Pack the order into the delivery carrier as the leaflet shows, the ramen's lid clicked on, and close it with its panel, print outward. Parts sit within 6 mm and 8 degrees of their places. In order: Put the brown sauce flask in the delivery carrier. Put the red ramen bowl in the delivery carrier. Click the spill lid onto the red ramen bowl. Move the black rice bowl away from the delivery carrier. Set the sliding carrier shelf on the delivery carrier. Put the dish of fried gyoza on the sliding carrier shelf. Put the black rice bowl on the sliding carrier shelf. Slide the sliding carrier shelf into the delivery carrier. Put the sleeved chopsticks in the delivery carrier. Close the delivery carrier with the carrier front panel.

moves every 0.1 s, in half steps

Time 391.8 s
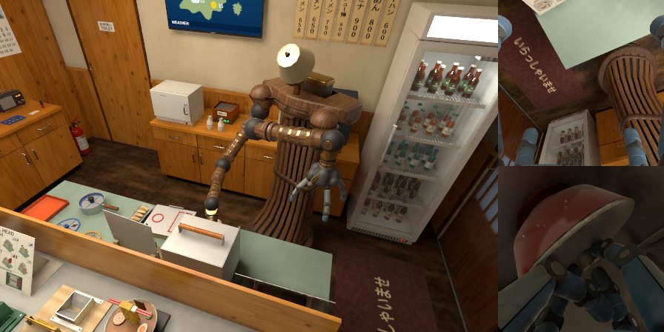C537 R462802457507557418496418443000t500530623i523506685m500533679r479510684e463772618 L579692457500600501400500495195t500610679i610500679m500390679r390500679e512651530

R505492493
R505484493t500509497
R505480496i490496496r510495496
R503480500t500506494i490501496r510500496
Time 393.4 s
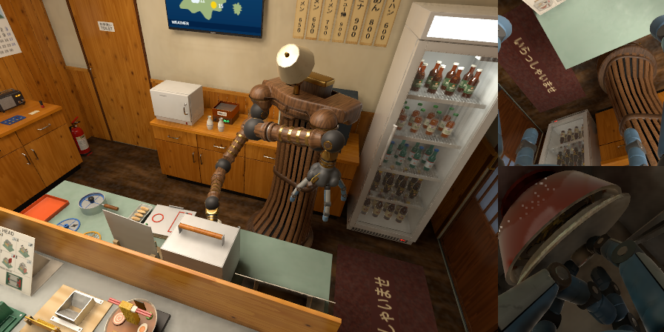C537 R462798455506551414497414449000t500535621i524499685m500533679r479503685e464774619 L580692457500600501400500495195t500610679i610500679m500390679r390500679e513650530

R500508503
R497506503
R494502505
R496500501
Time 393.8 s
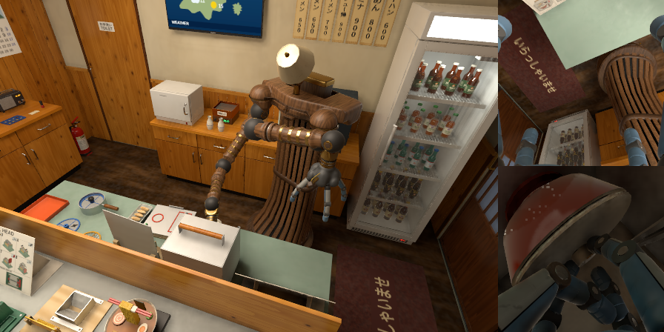C537 R461800455506551414497414449000t500535622i524500685m500533679r480503685e464774619 L580692457500600501400500495195t500610679i610500679m500390679r390500679e513650530

R499498496
R503498495
R507500496
R511500501
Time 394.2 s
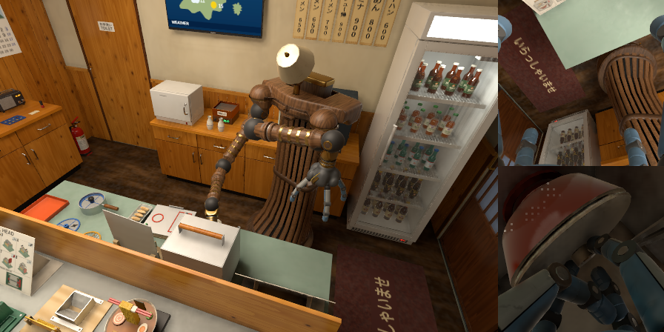C537 R461799454506551414497414449000t500535621i524500685m500533679r479503685e464774618 L580692457500600501400500495195t500610679i610500679m500390679r390500679e512650530

R512500505
R508500509
R504500510
R499498508
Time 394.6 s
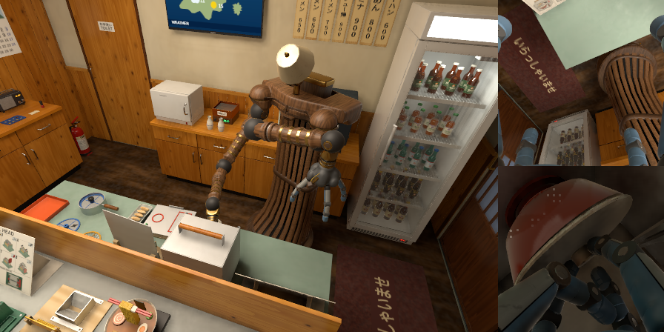C537 R462800455506551414497414449000t500535622i524501685m500533679r479503685e465775620 L580692457500600501400500495195t500610679i610500679m500390679r390500679e513650530

R495498507e489492499
R493500504
R494500500
R499500498
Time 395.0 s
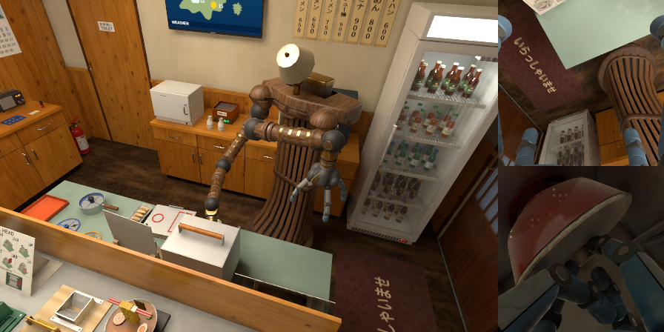C537 R461800455506551414497414448000t500535622i524500685m500533679r480503685e464774620 L580692457500600501400500494195t500610679i610500679m500390679r390500679e513650530

R504504499
R505512503r508500497
R502522506
R501528507r508497497
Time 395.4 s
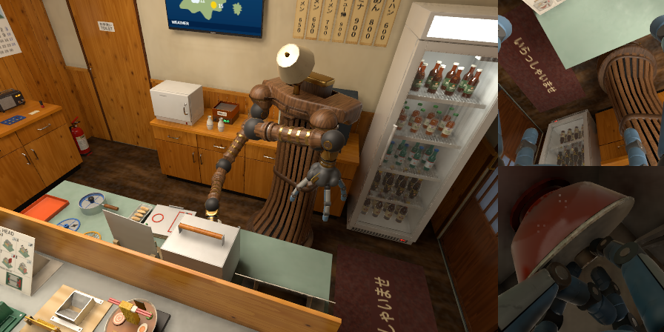C537 R461802456506550414497414449000t500535621i524505685m500533679r480508684e465775620 L580691457500600501400500495195t500610679i610500679m500390679r390500679e512650530

R502534509t500499501i490495496r507494497
R502542509
R504548510
R504550510t500495504
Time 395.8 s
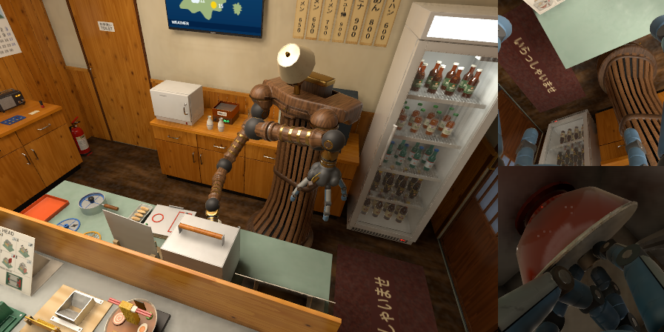C537 R461803457506550414497414449000t500537616i524511684m500533679r480513684e465775621 L580691457500600501400500494195t500610679i610500679m500390679r390500679e512651530

R504552507t500492508
R504552505t500492508
Rt500492508
Rt500492508
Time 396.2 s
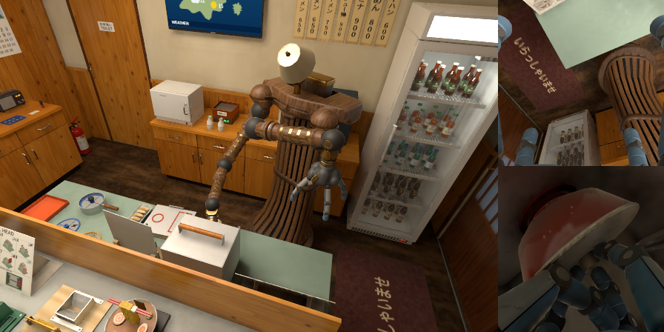C537 R461803458506551414497414449000t500535612i524512684m500533679r480514683e465776621 L580691458500600500400500495195t500610679i610500679m500390679r390500679e512651530

Rt500492509
R504552499
R504548499
R505542496
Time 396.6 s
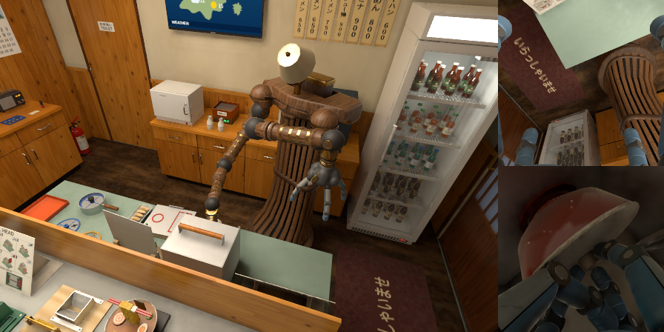C537 R461803458506552415497415448000t500533613i525512684m500533679r480514683e465775621 L580692457500600501400500495195t500610679i610500679m500390679r390500679e512651530

R505530493
R505516490
R505502490
R505492490t500503503
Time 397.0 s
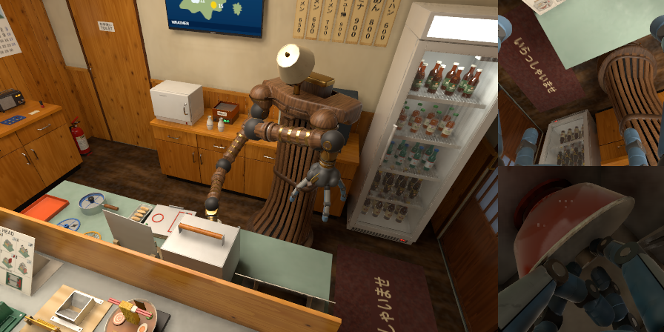C537 R461801456506553416497416446000t500530619i524503685m500533679r480506684e464774619 L579692457500600501400500495195t500610679i610500679m500390679r390500679e512651530

R505486493t500505500
R505480496t500507498i490498496r507497497
R504478499t500502502i491503496r507502497
R503478503i493506497r507505497
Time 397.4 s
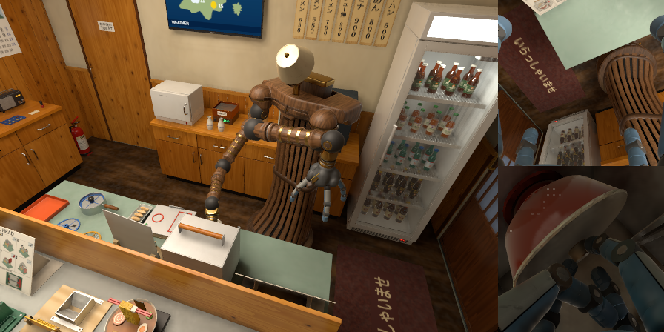C537 R461798455506552415497415448000t500536620i522498684m500533679r480500684e464774619 L579692457500600501400500495195t500610679i610500679m500390679r390500679e513650530

R501484504t500498503i495506498
R501492502
hold
hold
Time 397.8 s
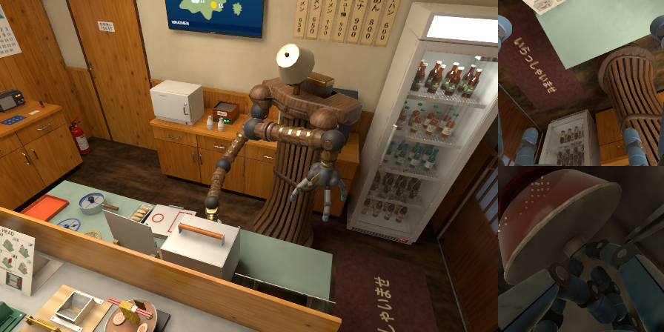C537 R462797455506551414497414448000t500534622i517503682m500533679r486505681e464774619 L580692457500600501400500495195t500610679i610500679m500390679r390500679e513650530

R500498503t500500499
hold
Rt500500501
Rt500500501
Ri507497500r493495501
Ri507497501
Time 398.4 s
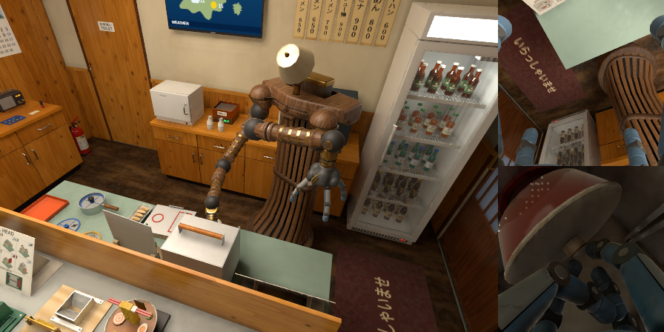C537 R461796455506551414497414449000t500534622i520502682m500533679r484502682e464774619 L580692457500600501400500495195t500610679i610500679m500390679r390500679e513650530

Ri508497500r493497501
Ri508499500r492499500
Ri508500500r492500500
Rt500500499i507500500r492500500
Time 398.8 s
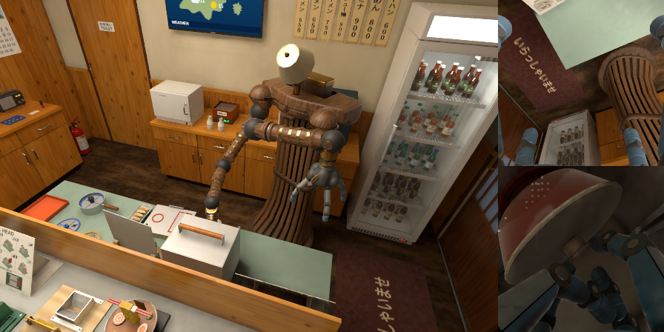C537 R461797455506551414497414449000t500534622i530500682m500533679r475500682e464774619 L580692457500600501400500495195t500610679i610500679m500390679r390500679e513650530

Ri507500500r493500500
Rt500500501i507500499r493500499
Rt500500501i507500499r493500499
Ri507500499r493500499
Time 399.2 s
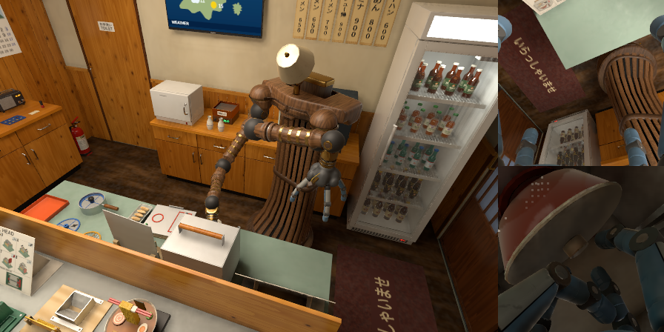C537 R461797455506551414497414449000t500534622i537500681m500533679r466500681e464774619 L580692457500600501400500495195t500610679i610500679m500390679r390500679e513650530

Ri507500499r493500499
Ri504500498r493500499
Rr494500499
R501500502501500502500
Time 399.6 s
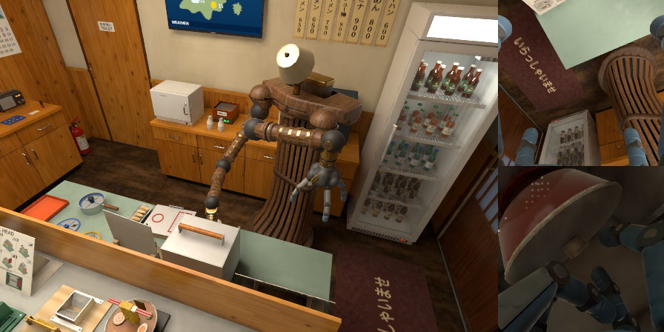C537 R461797455506551414497414448000t500534622i542500679m500533679r459500679e464774619 L580692457500600501400500495195t500610679i610500679m500390679r390500679e513650530

R503502500503500503500r498500499
R503506497504500505500e492486485
R503510492508500506500
R503510492509502508500
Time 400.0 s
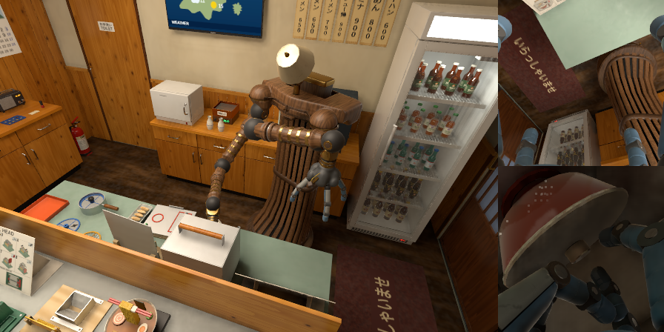C537 R462799453504555417500417445000t500534622i542500679m500533679r458500679e463771617 L580692457500600501400500495195t500610679i610500679m500390679r390500679e513650530

R503506495505502506500
R502502499503500503500
hold
hold
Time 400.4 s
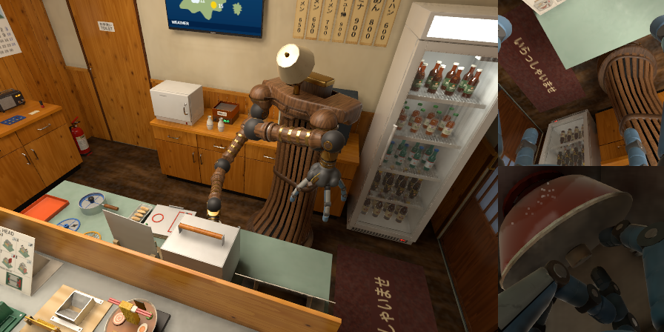C537 R462800453503557418502418443000t500534622i542500679m500533679r458500679e463770614 L580692457500600501400500495195t500610679i610500679m500390679r390500679e513650530

hold
Ri493500501r507500501
hold
Ri493500501r507500501
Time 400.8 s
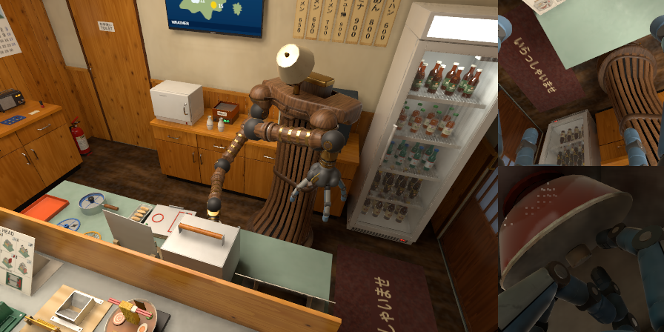C537 R462800453503557418502418443000t500534622i537500680m500533679r463500680e463770614 L580692457500600501400500495195t500610679i610500679m500390679r390500679e513650530

Ri493500501r507500501
Ri493500501r507500501
Ri493500501r507500501
Ri493500500r507500500
